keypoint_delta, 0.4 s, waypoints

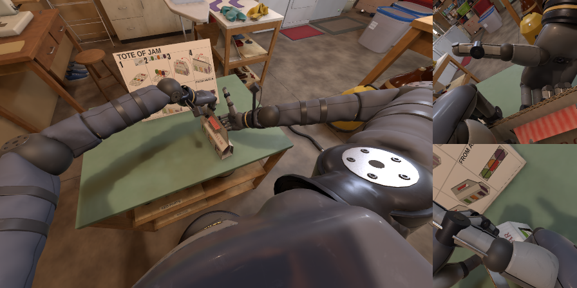R -18 442 388, -97 19 -16, 0 65 76, 10, tips 123 19 42, 21 48 124, 6 40 64, -10 37 59, -21 38 55. L -24 443 436, 13 99 12, -74 17 -65, 0, tips 14 -34 123, 21 -45 124, 5 -49 124, -13 -53 121, -27 -49 110. Base. Head -28 57. Camera 561, 0 84 54, 100 0 0

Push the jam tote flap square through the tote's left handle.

R493483498501502502501496495t500499501i499497499m500500501r500500500l501500500 L501505500502499500501499500t508466485i498514493m501516489r501509495l500500500 B500500500
